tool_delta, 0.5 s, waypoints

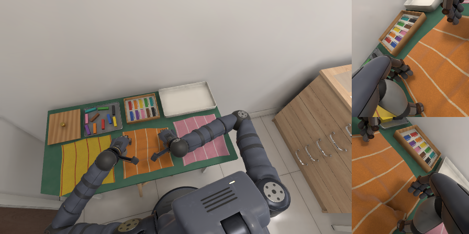R -23 884 318, 0 100 0, -47 0 88, 60, tips 15 9 124, 21 84 125, 4 84 125, -13 84 121, -28 87 110. L -211 884 284, 0 100 1, -11 1 -99, 60, tips 15 -9 125, 21 -84 126, 4 -84 126, -13 -85 122, -28 -86 109. Base. Camera 924, 3 88 47, 100 -3 0

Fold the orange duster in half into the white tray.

R501497515500500500476t501514500i500492500m500493500r500491500l500491500 L507502518503501500502t500500500i500500500m500500500r500500500l500499500 B500500500
